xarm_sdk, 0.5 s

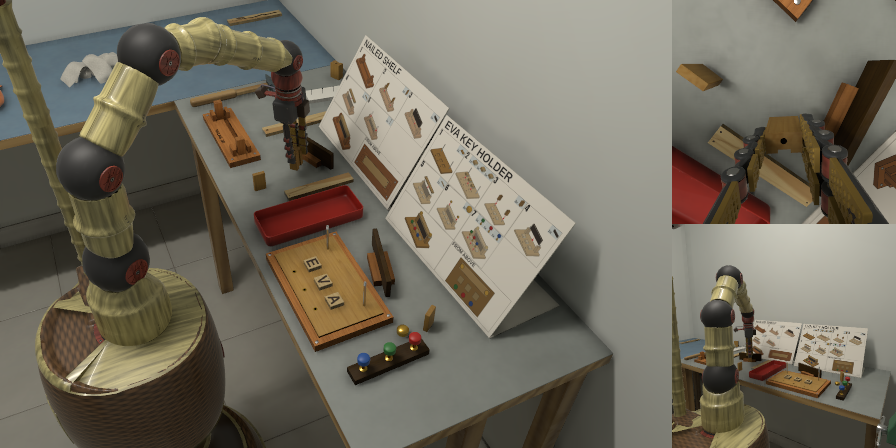R 536 300 81, 5 3 -100, 74 67 6, 35. Base. Camera 70 -986 1073, 30 67 -68, 91 -42 0
arm.set_servo_cartesian([535.6, 300.4, 81.3, 176.8, 0.9, 132.3])
arm.set_gripper_position(223)
base.move(0.0, 0.0, 0.0)

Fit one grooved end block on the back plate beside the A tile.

arm.set_servo_cartesian([529.8, 218.6, 133.7, 161.2, 21.0, 158.9])
arm.set_gripper_position(0)
base.move(0.1, 0.1, 0.0)
